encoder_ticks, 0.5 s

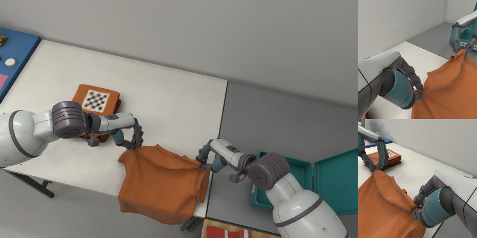R joints -17 86 59 124 104 -52 22, 588 -353 115, -12 45 -88, 97 24 -1, 0, tips 21 52 151, 31 67 154, 6 67 153. L joints 116 34 -72 112 83 -60 41, 658 -117 124, -29 -31 -91, -73 69 -1, 0, tips 22 -52 151, 30 -70 154, 6 -66 151. Torso joints 272. Base. Camera 295 -201 986, 47 -8 -88, -3 -100 7
1851,3027,2714,3456,3236,1453,2296,0,21,52,151,31,67,154,6,67,153,3364,2437,1225,3320,2995,1366,2517,0,22,-52,151,30,-70,154,6,-66,151,272,0,0,2048

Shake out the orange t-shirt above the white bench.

1821,3122,2678,3367,3197,1525,2323,0,25,71,144,29,52,147,7,61,150,3371,2379,1192,3210,2934,1372,2511,0,24,-70,143,29,-54,148,6,-65,151,270,0,0,2048
